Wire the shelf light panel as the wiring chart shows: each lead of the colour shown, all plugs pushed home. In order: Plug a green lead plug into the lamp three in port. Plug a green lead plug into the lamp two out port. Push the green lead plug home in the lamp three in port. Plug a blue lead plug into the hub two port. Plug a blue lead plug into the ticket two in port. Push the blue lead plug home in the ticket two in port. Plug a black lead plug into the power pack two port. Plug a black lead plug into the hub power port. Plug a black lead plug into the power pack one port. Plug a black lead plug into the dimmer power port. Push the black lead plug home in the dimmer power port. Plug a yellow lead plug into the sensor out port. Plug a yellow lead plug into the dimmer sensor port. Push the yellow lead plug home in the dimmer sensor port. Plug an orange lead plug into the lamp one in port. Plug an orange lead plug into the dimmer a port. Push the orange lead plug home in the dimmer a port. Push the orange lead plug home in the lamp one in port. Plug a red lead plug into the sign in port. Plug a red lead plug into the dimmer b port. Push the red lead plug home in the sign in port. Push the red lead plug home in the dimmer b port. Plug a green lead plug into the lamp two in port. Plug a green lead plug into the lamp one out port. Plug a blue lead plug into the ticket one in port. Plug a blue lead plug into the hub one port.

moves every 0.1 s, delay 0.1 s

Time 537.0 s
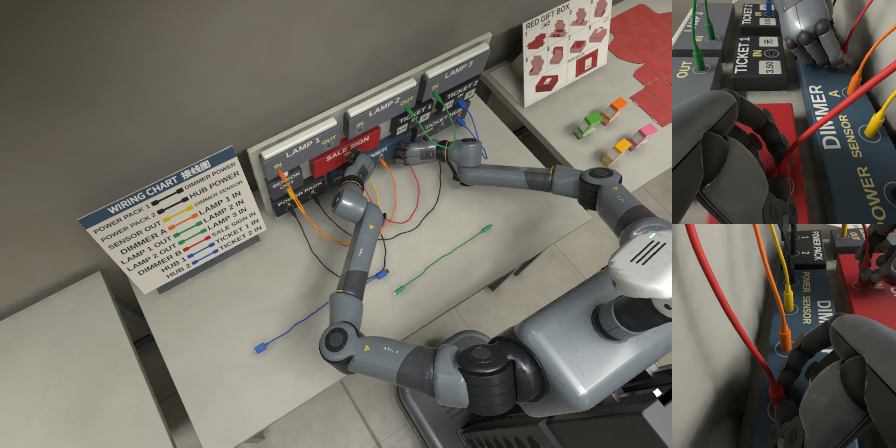C565 R550811459456561565411478460000t516534608i525555610m506545563r486543556e662757394 L508784431460559570424522438000t515465606i525444609m506456570r487460562e503754295

Lt507478488i498521483m500500497r500500497
Lm500500497
Lm500500497r500499498
Li498521482m500500497
L499498502
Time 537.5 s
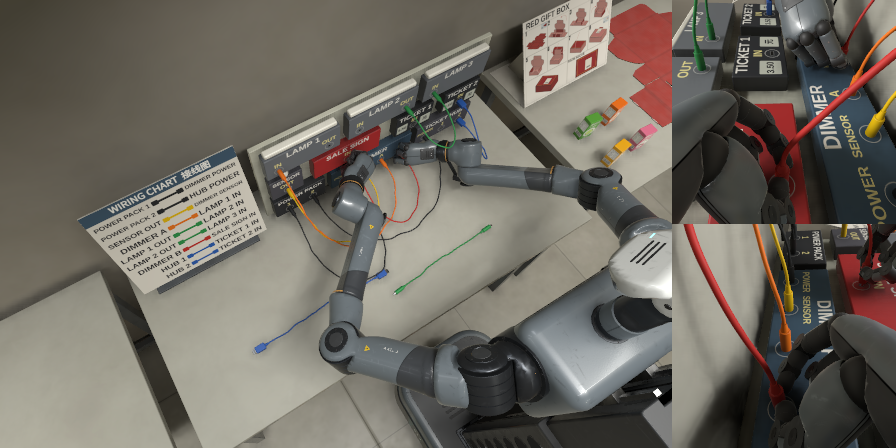C565 R550811459456561565411478460000t516534608i525555610m506545563r486543556e662757394 L508784431460560570425522438000t514465606i525445609m506456566r487459558e503754295

L498498503t508478488m500499498r500499499
L497499504
hold
L496498505t509478488r500499499
hold
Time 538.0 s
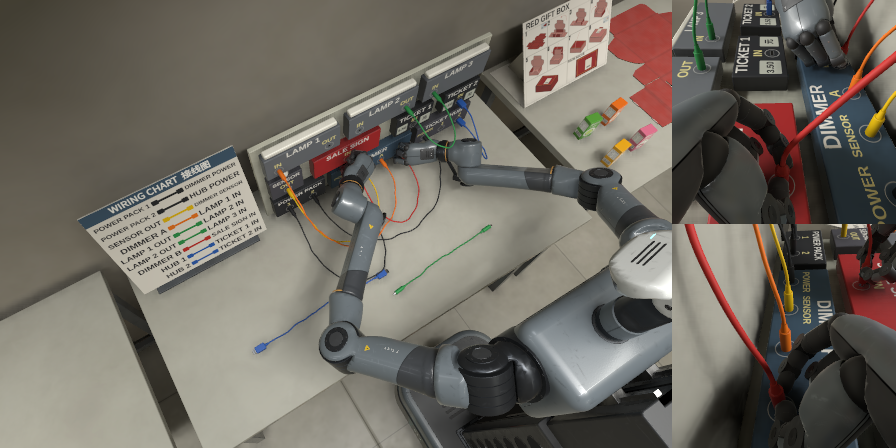C565 R550811459456561565411478460000t516534608i525555610m506545563r486543556e662757394 L507784431461560570424522438000t514465606i525445609m506455563r487458557e503754296

Rt507523485i499479483 L495498506
Rt506519488i499483487
Rt505515491i499486490m500501499r500500499
Rt505512493i499489492 L495499505
hold
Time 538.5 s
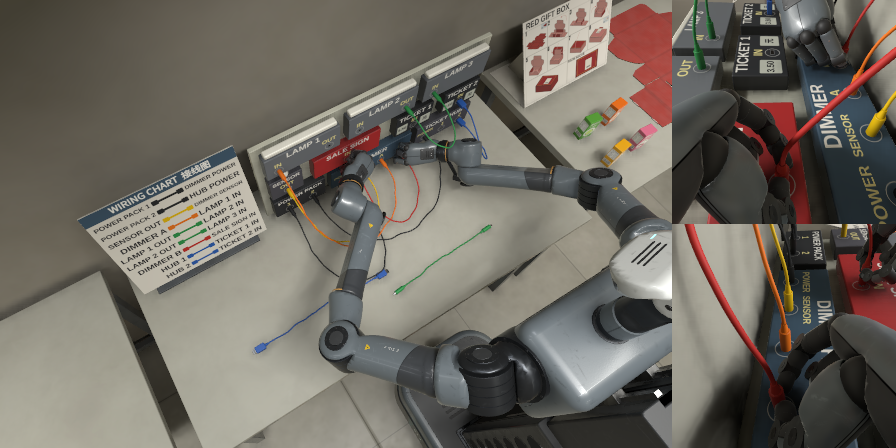C565 R550811459456561566411478460000t516534608i525555610m506545563r486543556e662757394 L507783432461560570424522438000t514465606i525445609m506455563r486457556e503753296

Rm500500501
hold
hold
L494498506
hold
Rt504514493r500500501 L493498507t506478488i498521483
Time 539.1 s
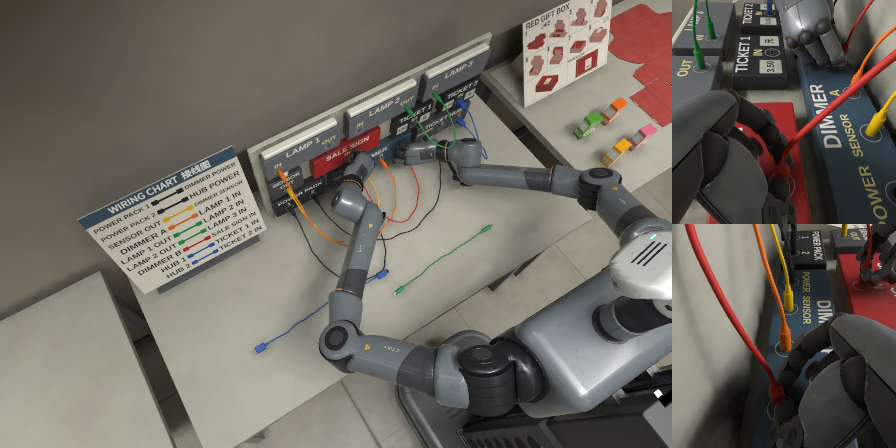C565 R549811459456561566411478460000t517534608i525555610m506546563r486543555e662757394 L507784432461560570424522439000t514465606i525445609m506455563r486457556e503753296

Rt505516491i499486491
hold
Rt504514493i499488493
hold
Rt505516491i499487491
Rt505518489i499484488 L496498505
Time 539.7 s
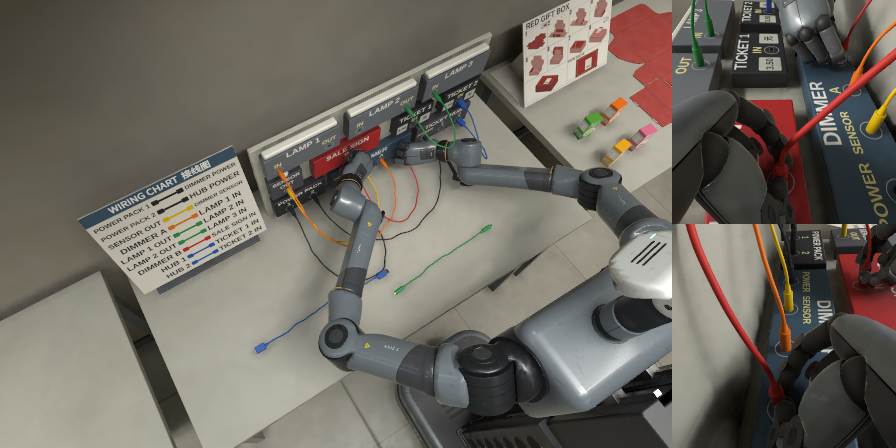C565 R549811459456561565411478460000t517534608i525555610m506546563r486543556e662757394 L507784432461560570424522438000t513465606i525445609m506455563r486457556e503753297

Rt506521488i499482487 L497498506
Rt506523486i499480485 L497498507
L496498507
hold
Rt506525484i498478483 L495498507
hold
Rt506523485i499480484
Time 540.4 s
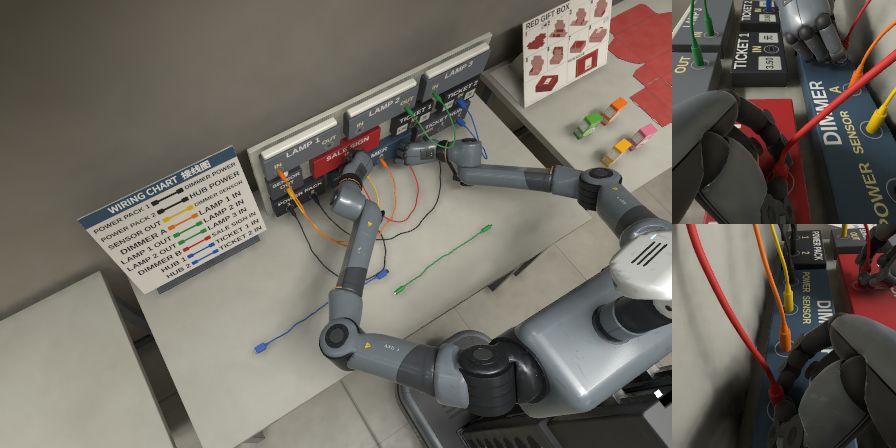C565 R550811459456561566411478460000t517534608i525555610m506546563r486543556e662757394 L507784433461560570425522438000t513465605i525445609m506455563r486457556e503753297

Rt506525483i498478482
Rt506522486i499481485
Rt505518489i499484489m500500498r500500499 L496498506
Rt504513492i499488492 L498498504
Rm500500499 L500498500t506483491i499518487
Rt505516490i499486490m500500501 L500498500t502493497i499507496
Rt505519489i499484489r500500501 Lt500501500i500500499
Rt505521487i499482487 Lt500502500i500499500
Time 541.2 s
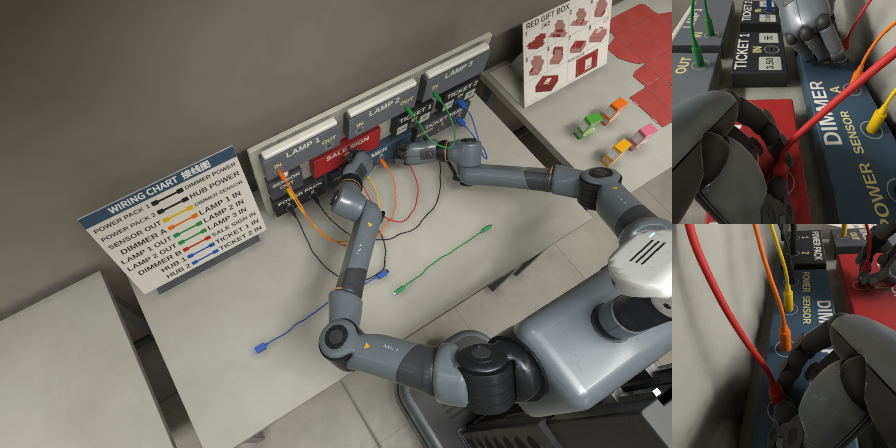C565 R549811459456561565411478460000t517533608i525555610m506546562r486543555e662757394 L507784432460559570425522438000t513465606i525445609m506455563r486457556e503753297

Rt506523486i499480485 Lt500502500i500498500
Rt506525484i498479483 Lt500502500i500498500
Lt500505500i500494499m500500501r500500501
Lt502506501i501492499m500501505r500501505
Lt503504502i500494500m500500506r500503506
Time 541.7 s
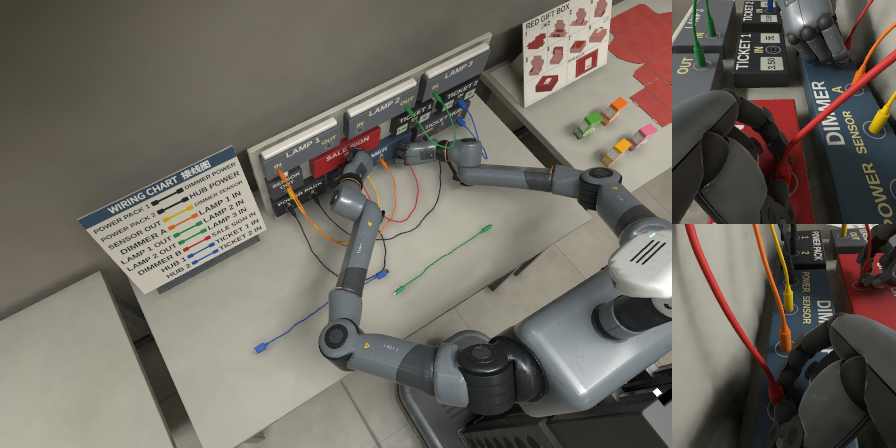C565 R549811459456561565411478460000t517534608i525555610m506546563r486543556e662757394 L507783433460559570424522438003t513468606i525441609m506455563r486457556e503753297

Lt503501501m500500506r500502507
L500499499m500500506r500501505
L502491492t501499500m500500505r500500504
L504482484i500501500m500501504
L503479479m500500502
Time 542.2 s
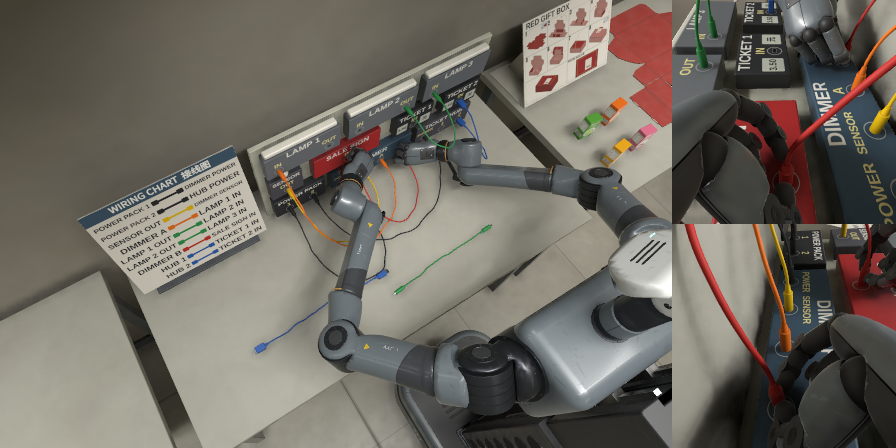C565 R549811459456561565411478460000t517534608i525555610m506546563r486543556e662757394 L507781431460559570424522439009t516471607i526435609m506456573r487460565e502753295

L502481479
L500489487t501500500
hold
hold
L500501501
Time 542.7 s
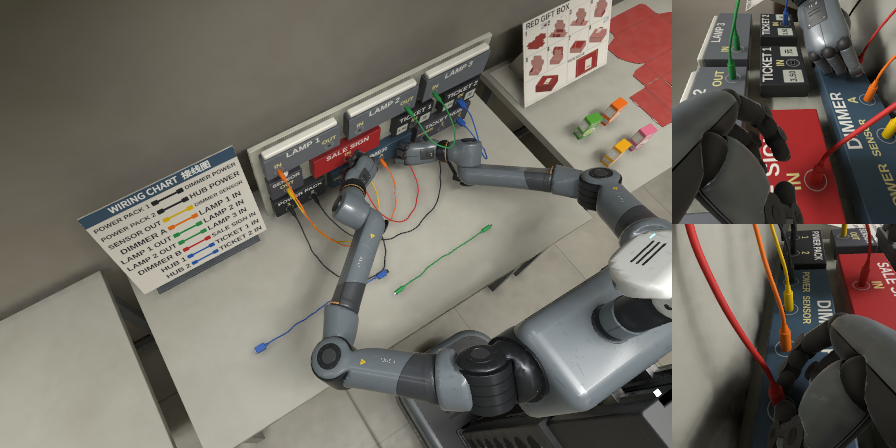C565 R549811459456561565411478460000t517534608i525555610m506546563r486543556e662757394 L508774423460559570424522438008t517471607i525436609m506456575r487460566e499750287

Rt505521488i499482487 L500500500
Rt502508496i500493496
Rt500499500i500501500
hold
Rt500498500i500502500
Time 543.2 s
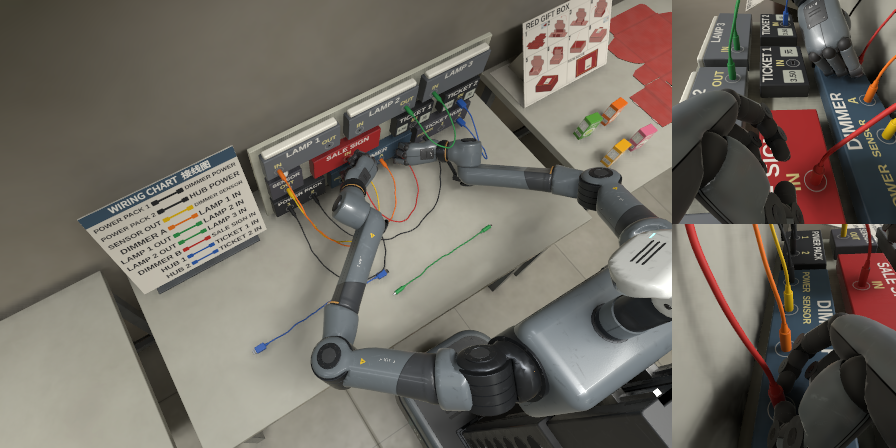C565 R549811459456562565411478460001t517533608i525555609m506546563r486543556e662757394 L508774423460559570424522439008t517471607i525436609m506456575r487460566e499750287

Rt500497500i500503500
Rt501494500i501507500m500500501r500499501
Rt501493500i501509500m500499505r500499505
Rt500497500i500506500m500500506
Rt500501500m500498508r500499505
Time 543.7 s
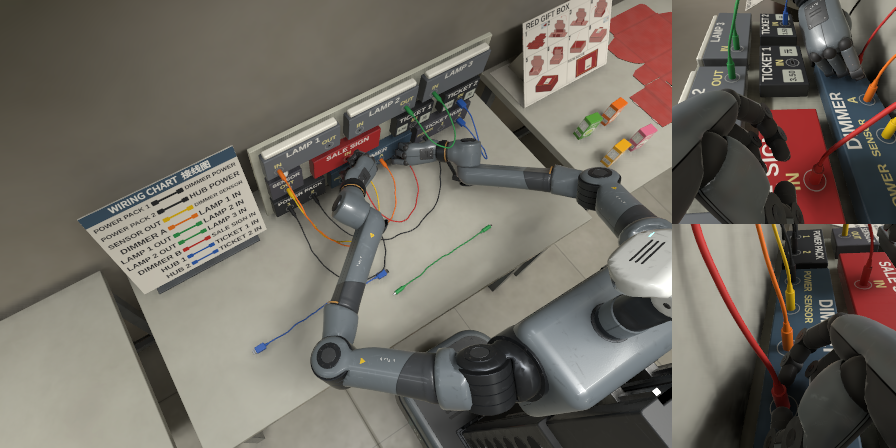C565 R549812459456562565411478460011t517527608i525564609m506545566r487542559e662757394 L508774423460559570424522438008t517471607i525436609m506456575r487460566e499750287

Rm500499507r500499505
hold
Rm500500503r500499504
hold
hold
hold
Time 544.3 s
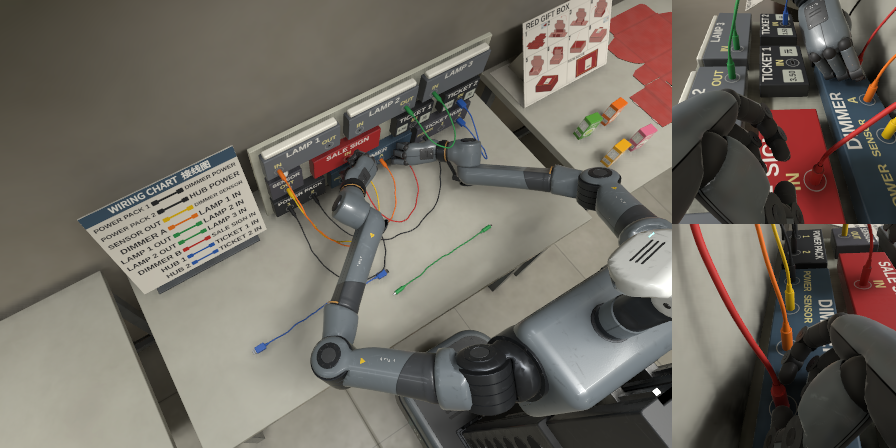C565 R549811459456562565411478460009t517529608i526565609m506544574r487541567e662757394 L508774423460559570424522439008t517471607i525436609m506456575r487460566e499750287

hold
R501499499
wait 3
R502500498
R504501496
R505502496500499501500
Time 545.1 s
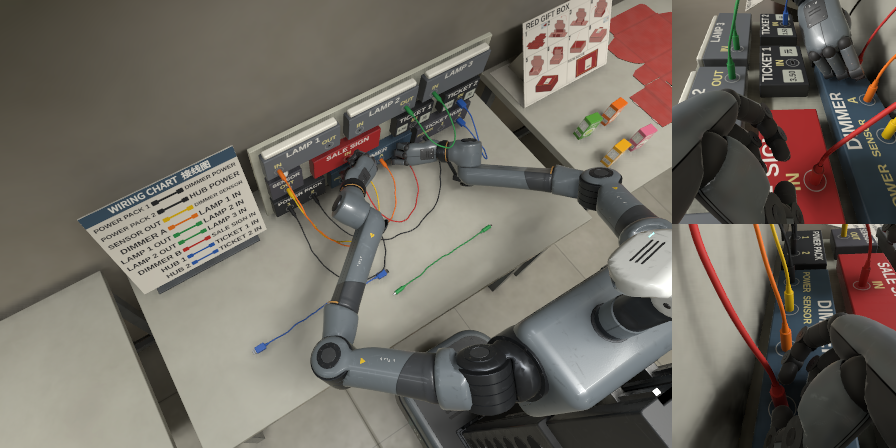C565 R550811459456562565411478460009t517529608i526565609m506544574r487541567e663757394 L508774423460559570424522439008t517471607i525436609m506456575r487460566e499750287

R504502496
R502501498500500500500
hold
hold
Rt500502500i500497500
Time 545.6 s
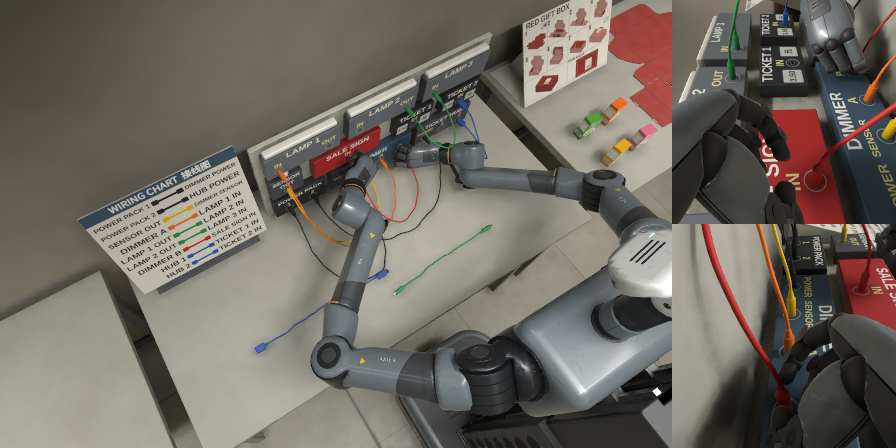C565 R551812457455561565411478460009t517529608i526565609m506544574r487541567e665758393 L508774423460559570424522439008t517471607i525436609m506456575r487460566e499750287

Rt500504500i500494500
hold
Ri500494500
Ri500494500
Rt500502500i500499499
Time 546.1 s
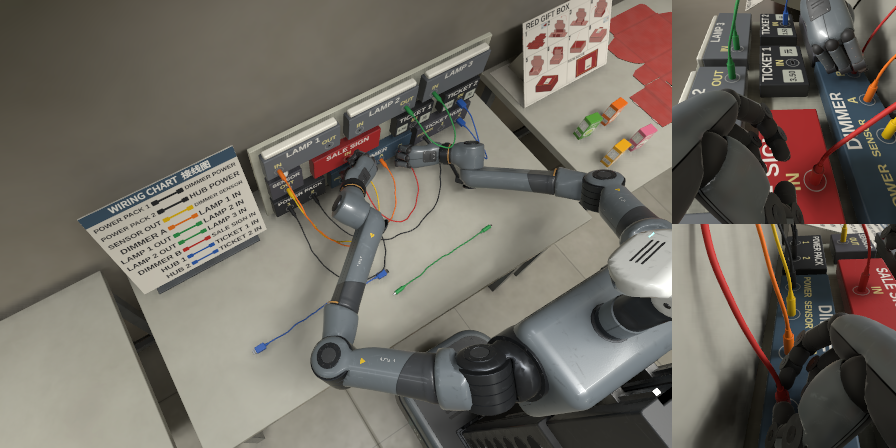C565 R551812457455561565411478460002t517532608i525558610m506544574r487541567e665758394 L508774423460559570424522439008t517471607i525436609m506456575r487460566e499750287

Rt500498500i500499499
Rt501503498i500496497m500500499r500500499
Rt501506496i499491495m500500497r500500497
Rt501508496i499490495
Rt501509497i499490495m500500497r500500497
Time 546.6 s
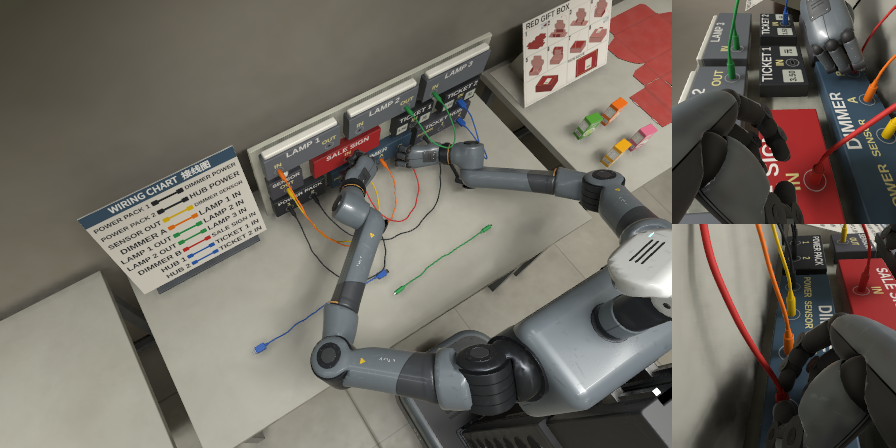C565 R551812457455561565411478460000t517533607i525556609m506544573r487541565e665758394 L508774423460559570424522439008t517471607i525436609m506456575r487460566e499750287

Rt501509497m500500497r500500497
Rm500500497
Rt502509496i499490494m500500497r500500497
Rm500500497r500500497
Rm500500497
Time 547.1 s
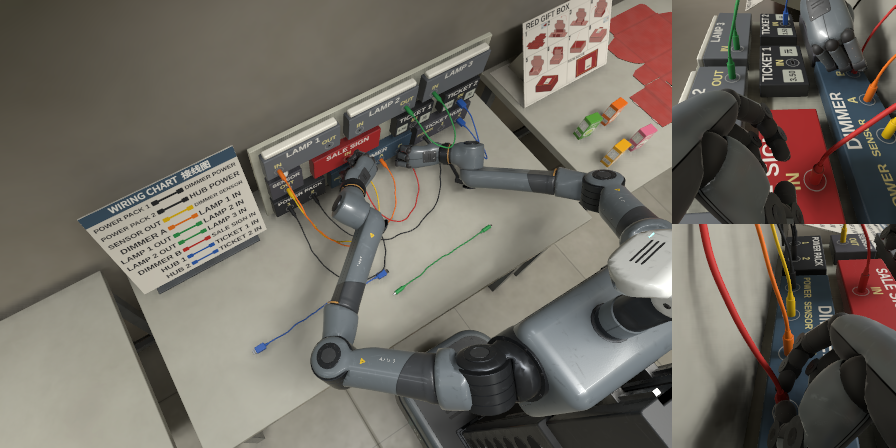C565 R551812457455561565411478460000t517533607i525556609m506544568r487541561e665758394 L508774423460559570424522439008t517471607i525436609m506456575r487460566e499750287

R500500500i499489493m500500497r500501497
R499499500
hold
Rm500501498r500501499
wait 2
R499499500
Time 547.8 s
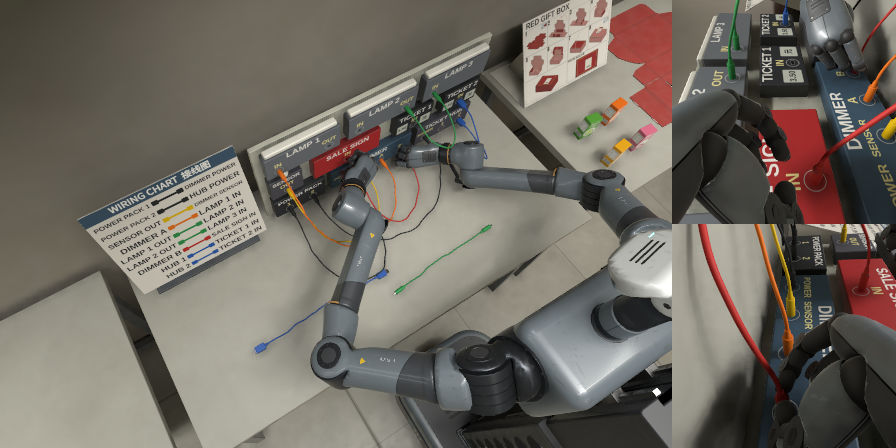C565 R551812457455561565411478460000t517533607i525555609m506545564r486542557e665758394 L508774423460559570424522439008t517471607i525436609m506456575r487460566e499750287

R498499499
R499499500
hold
hold
R500500502t503516493i499484489m500500501
R499500503t504522487i498479483
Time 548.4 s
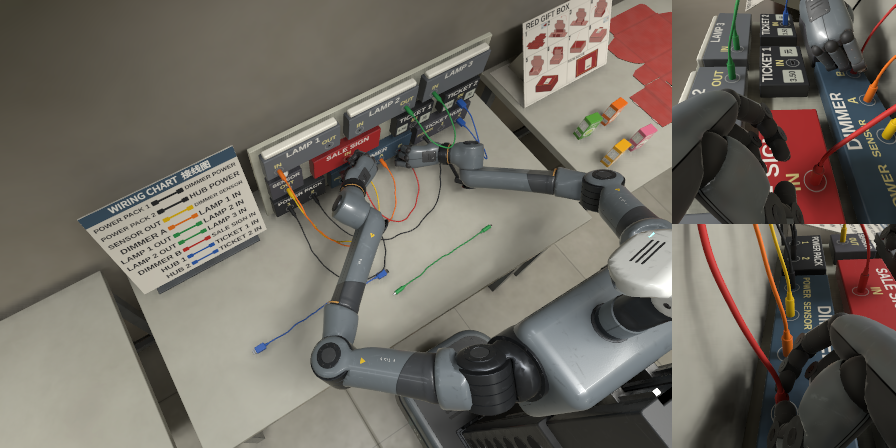C565 R551812457455561565411478460000t517533607i525555609m506545563r486542557e665758394 L508774423460559570424522439008t517471607i525436609m506456575r487460566e499750287

R499500504t504523487
R498500505501500499500t504524487i498477482
R497500505504500493500m500500499
R497501505508500487500
R497501504510500484500
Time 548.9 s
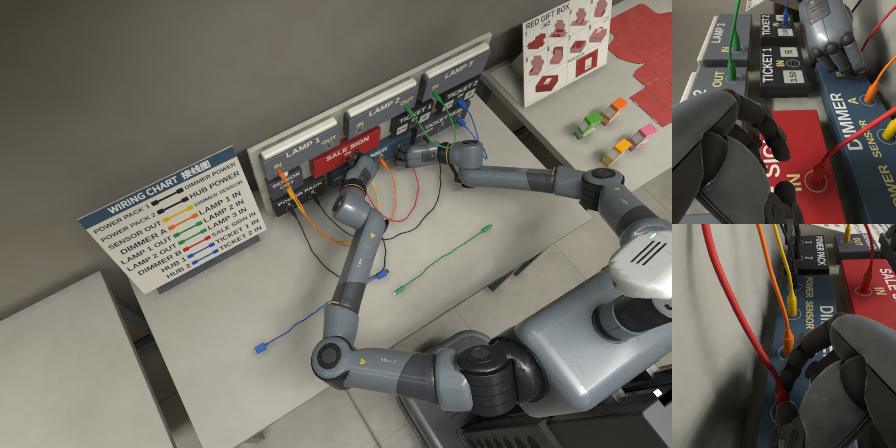C565 R550812458458561566411483459000t515533607i525555609m506545564r486542557e663756395 L508774423460559570424522439008t517471607i525436609m506456575r487460566e499750287

R498501503510501483500
R498502504510501483500t507524485
R499502504509500486500
R499501505502500497500
R500501506494500509500
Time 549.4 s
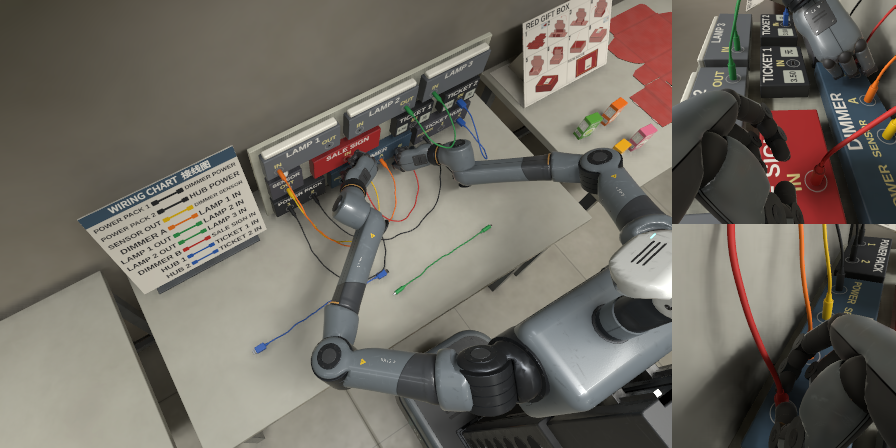C565 R550811458475558578410516459000t516533608i525554609m506545563r486542557e658745401 L508774423460559570424522439008t517471607i525436609m506456575r487460566e499750287

R500500506490500515500
R500500507490500516500
R500500507490500516500
R500500507490501516500
R499500507491501516500
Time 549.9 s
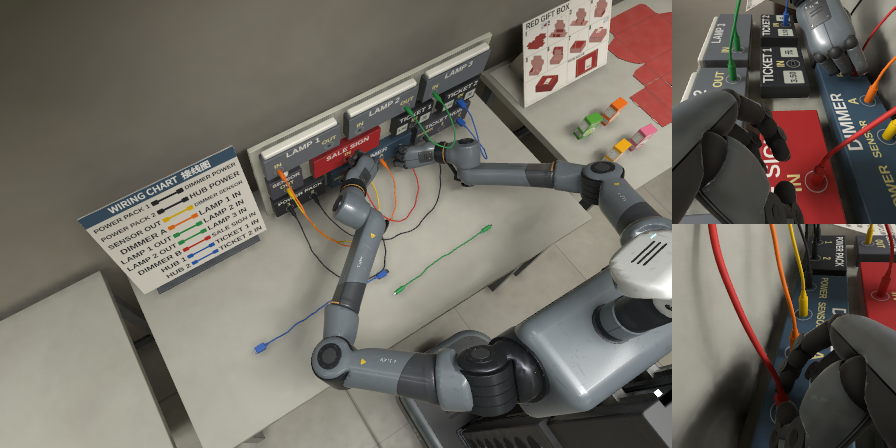C565 R550811458460562568410487458000t515533608i525554609m506545563r486542557e662754396 L508773423460559570424522439008t517471607i525436609m506456575r487460566e499750287

R499500507492500514500
R499501507498500503500
R498501506505501492500
R498501506506501492500
hold
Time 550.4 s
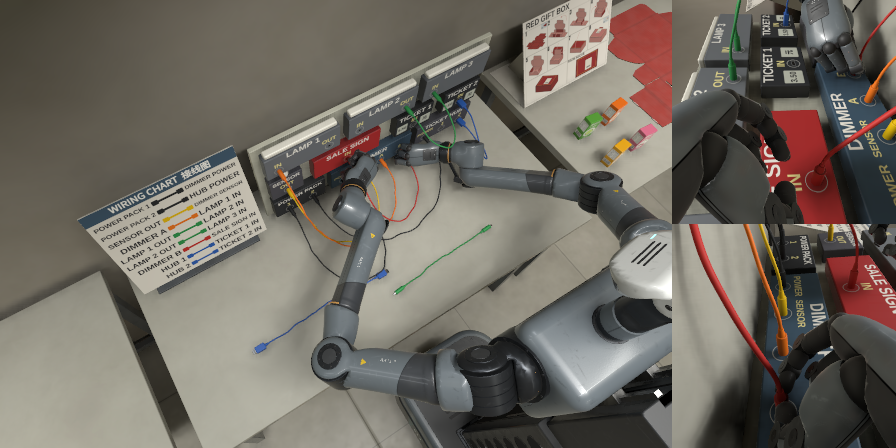C565 R550811458453561564412474460000t516533608i525554609m506545563r486542557e663758393 L508773423460559570424522439008t517471607i525436609m506456575r487460566e499750287

hold
R498502506504500492500
R497502506508500485500
R497503507510500484500
R497503507509501486500
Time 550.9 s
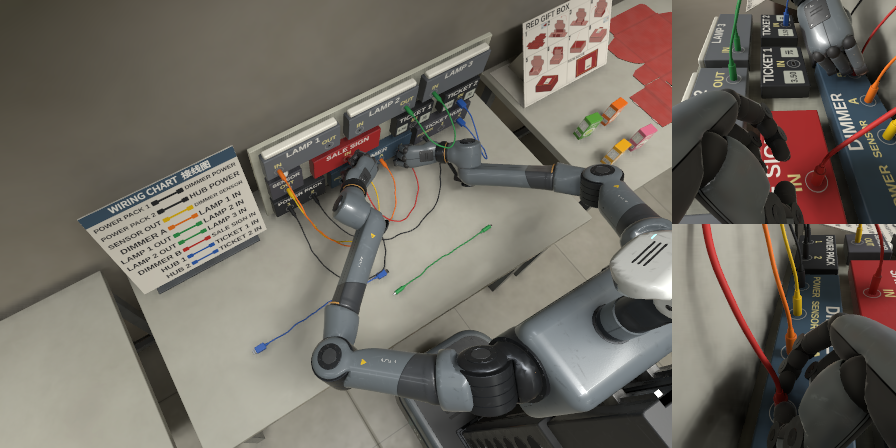C565 R550811458461562568410489458000t517533608i525554609m506545563r486542557e662754396 L508773423460559570424522439008t517471607i525436609m506456575r487460566e499750287

R498502508502501497500
R499502508494500509500i498479484
R500502509491500514500
R500502509491500516500
R499501509490501516500
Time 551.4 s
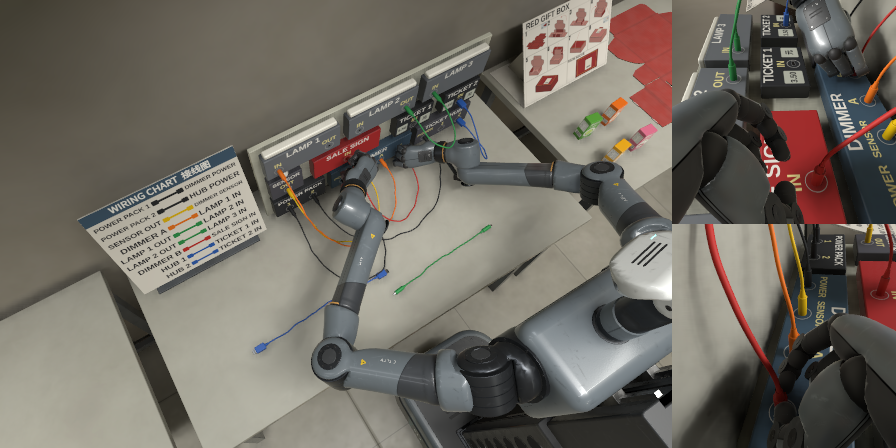C565 R550811458460562568410487459000t516533608i525554609m506545563r486542557e662754396 L509773422460559570424522439008t517471607i525436609m506456575r487460566e499750287

R499502508491501514500
R499502508499500503500
R498502507505500492500
R498502507505501491500
hold
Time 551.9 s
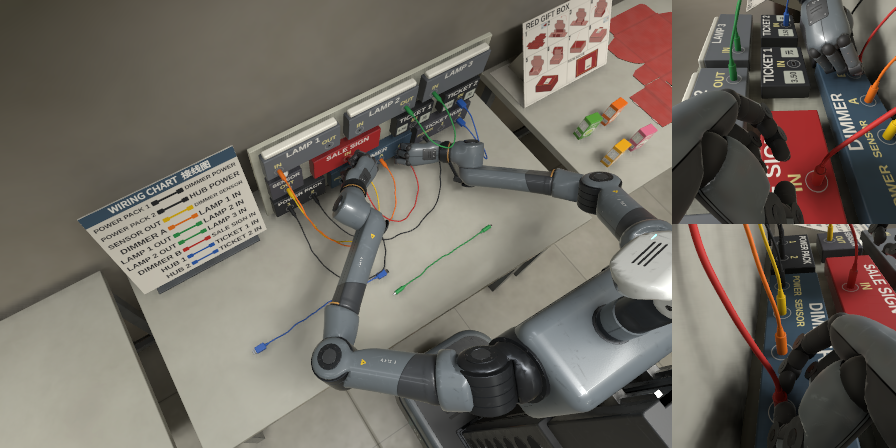C565 R550811458453561563412474460001t517532608i525554609m506545563r486542557e662758393 L508773422460559570424522439008t517471607i525436609m506456575r487460566e499750287

hold
hold
R498503508
hold
hold
R498503509
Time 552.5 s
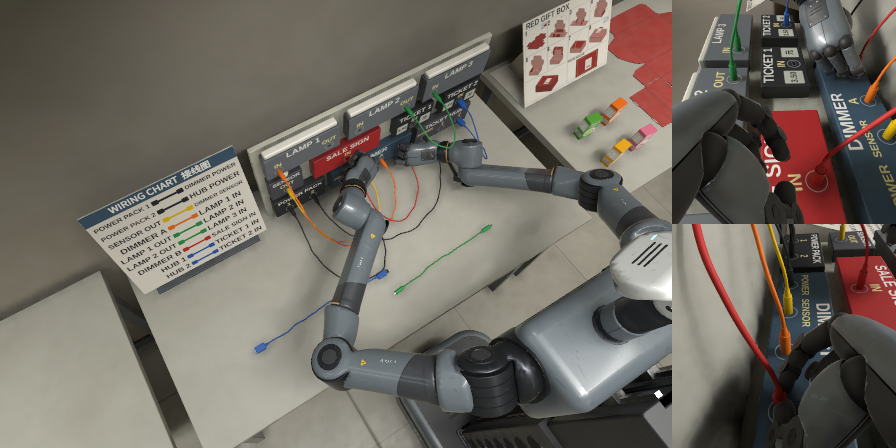C565 R550811458455561565411478460001t517532608i525554608m506545563r486542557e662758394 L508773422460559570424522439008t517471607i525436609m506456575r487460566e499750287

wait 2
R499503507
R499502505
R500502503
R501502501t503520489i499483488
Rt501507497i500494497
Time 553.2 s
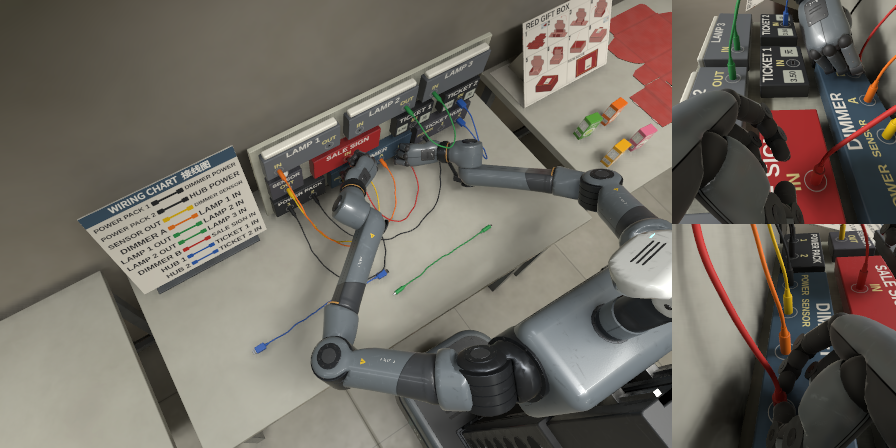C565 R550811458455561565411478460001t517532608i525554609m506545563r486542557e663758394 L508774423460559570424522439008t517471607i525436609m506456575r487460566e499750287

Rt500499500i500501500
Rt500498500
Rt500497500i500502500
R500502501t500497500i500503500
Rt501494500i501508500m500500502r500499502
Rt500497500i501509500m500500506r500499505
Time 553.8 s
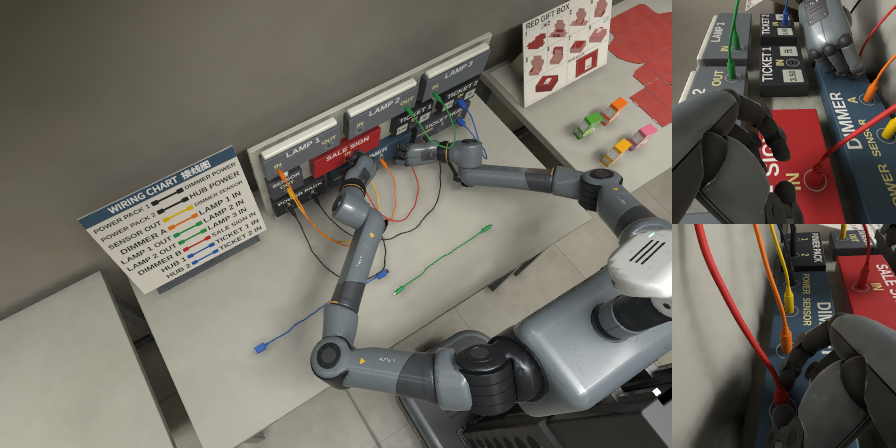C565 R550812458455561565411478460004t517530608i525557609m506545563r486542557e663758394 L508774423460559570424522439008t517471607i525436609m506456575r487460566e499750287

Rt500499500i500506500m500498507r500499505
Rt500502500m500499508r500499506
R501499498r500499505
R507490493m500501504r500499504
R514481489
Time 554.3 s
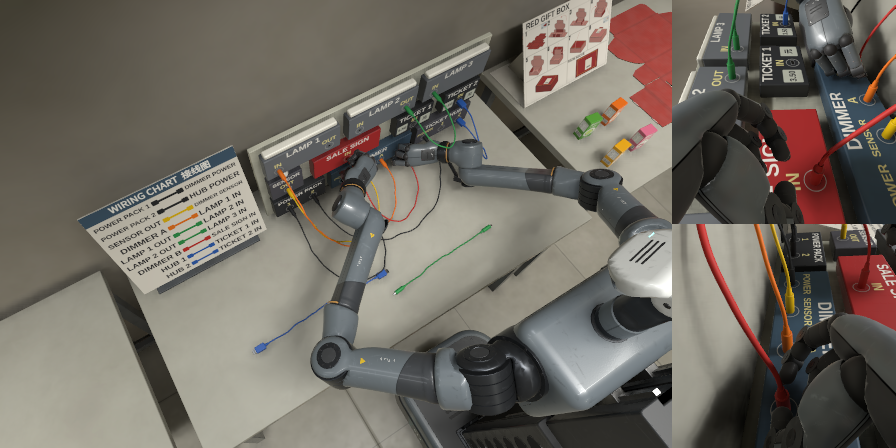C565 R550812458455562565411478460010t517528608i526564609m506543572r487541564e663758394 L508774423460559570424522439008t517471607i525436609m506456575r487460566e499750287

R518478487r500500501
R518481488m500500501r500500501
R511489494
R503496499
hold
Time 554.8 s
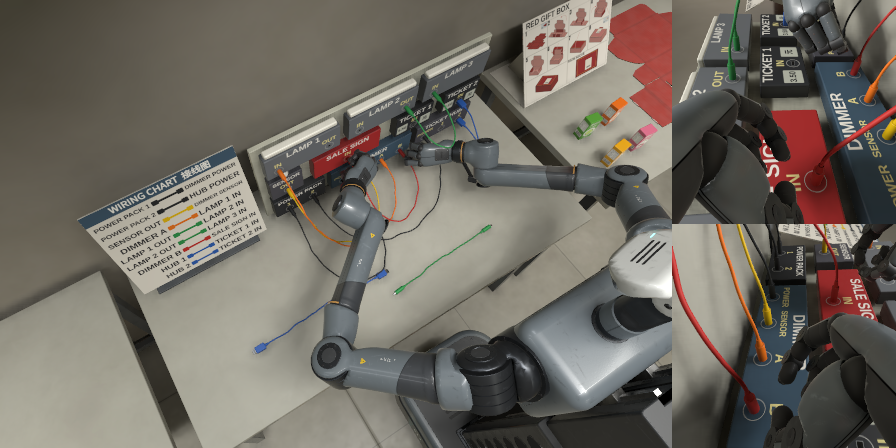C565 R558802453455561565411478460009t517529608i526564609m506544575r487540567e676754394 L508774423460559570424522439008t517471607i525436609m506456575r487460566e499750287

hold
R505500493500505500500t500499500i500501500 L504503490500496500500t500502500i500499500
R511500486500510500500 L506505479500490500500
R517500481500514500500 L507506471500486500500
R519498480501517500500 L508506467500484500500i500499500
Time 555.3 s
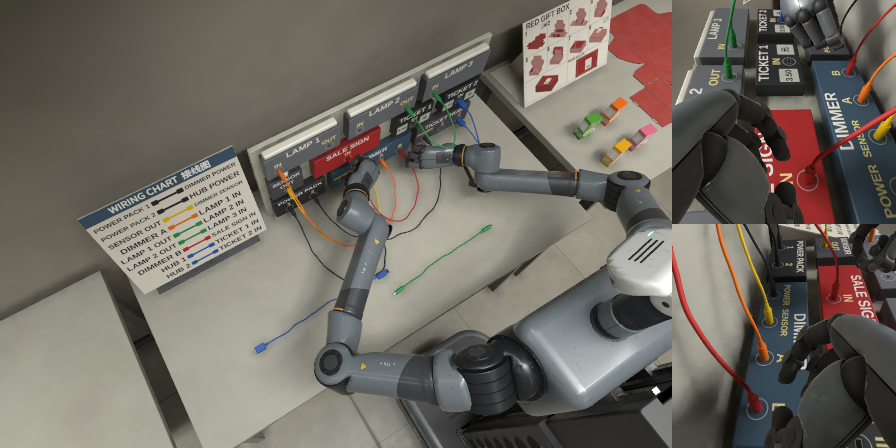C565 R560803450460562568408478467010t517528608i526565609m506544575r487540567e679758390 L509775419456560567429522433010t517472607i526436609m506456575r487460566e502757283

R520499479501518500500e510540459 L508508466500483500500
R520500479500518500500 L508508466500483500500
R520501479500518500500 L508508466500483500500
R520500479501518500500 L509508466500482500500
R520500479501518500500 L509508465500482501500
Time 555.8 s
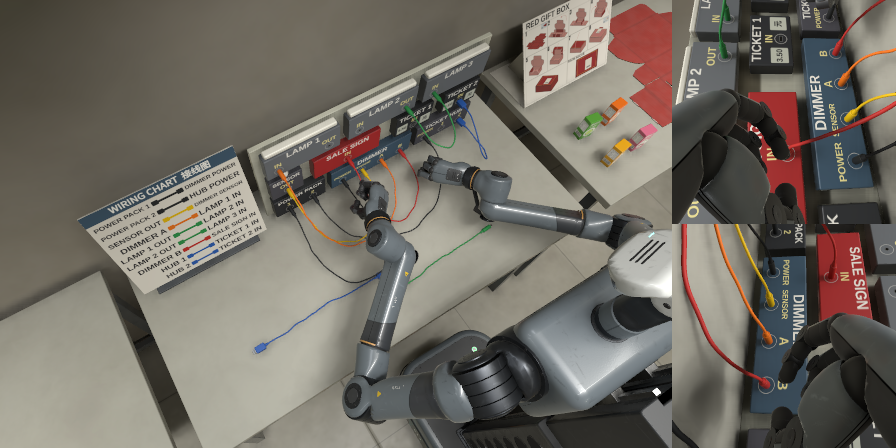C565 R572803438484562577402478498011t517528608i526565609m506544575r487540567e685777370 L513780399438560551452523415011t517473607i526435609m506456575r487460566e518776270

R519500478500518500500 L509508465500483501500
R519501478500518500500 L509509466500483500500
R519501478500518500500 L509509466499483500500
R519500478500518500500e494511473 L510508466499483500500
R518500478500518500500 L510509466500483500500
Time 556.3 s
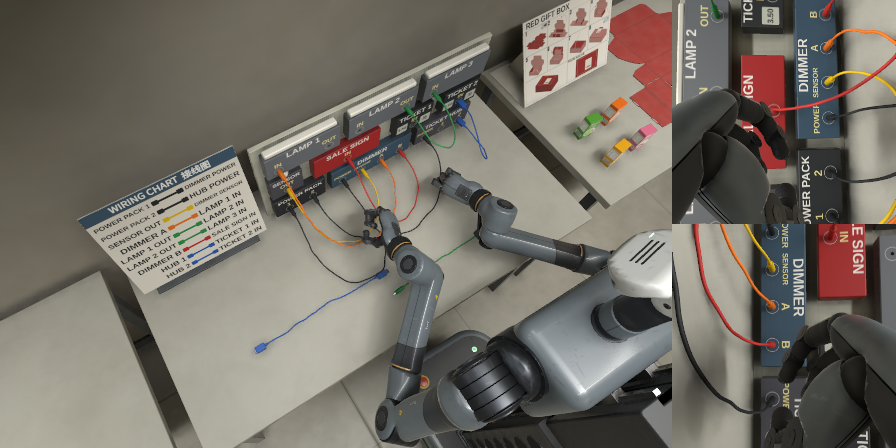C565 R584803426511562578407478531011t517528608i526565609m506544575r487540567e683787350 L517784379425560528482523404011t517473607i526435609m506456575r487460566e535786260

R518501478500518499500 L510509467500483500500
R518501478500518499500 L510509467499483500500
R518501478500518500500 L509509466499483500500
R518501478500517500500 L509509466499483500500
R518501478500517499500 L509508466500483500500
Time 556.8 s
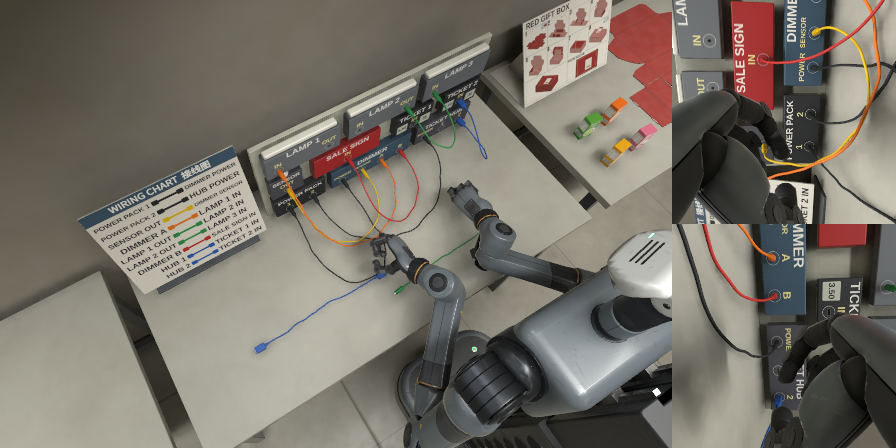C565 R596803414537562570423478560011t517528608i526565609m506544575r487540567e679791336 L522789360421561503514523404011t517473607i526435609m506456575r487460566e551789251

R519501478500518499500 L510509466500483500500
R518501478500518500500 L509509467499483500500
R517501479499517500500e494501493 L509509468499484500500
R516501482499514499500e498500503 L507507472500486500500
R513501487500511499500e498500501 L506506478500489500500
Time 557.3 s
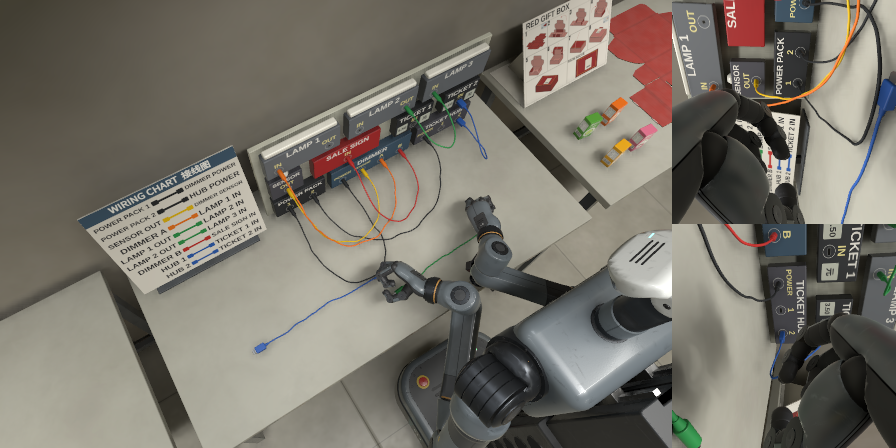C565 R608803401557562554447478582011t517528608i526565609m506544575r487540567e675793327 L526794340424561478543523413011t517473607i526435609m506456575r487460566e563788244

R507501493500507500500 L504504488499494500500
R501500497
hold
hold
hold
